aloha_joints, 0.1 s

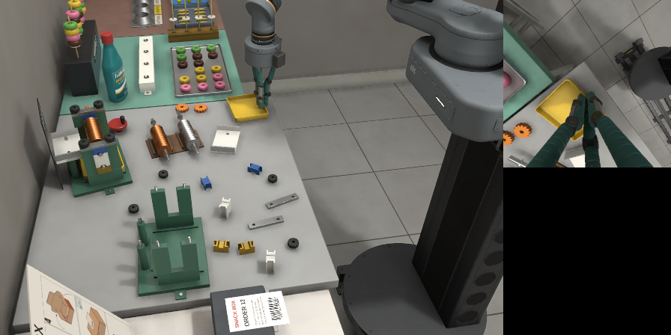R joints 62 -22 66 99 -5 18 -141, 418 -382 21, 0 0 -100, -99 -10 0, 7. Torso joints 805. Base. Camera 649 866 821, -12 -76 -64, -99 16 0
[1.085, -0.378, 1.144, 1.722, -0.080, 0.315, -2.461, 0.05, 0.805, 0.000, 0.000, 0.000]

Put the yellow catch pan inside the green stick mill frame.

[1.082, -0.389, 1.084, 1.767, -0.083, 0.333, -2.453, 0.00, 0.805, 0.000, 0.000, 0.000]
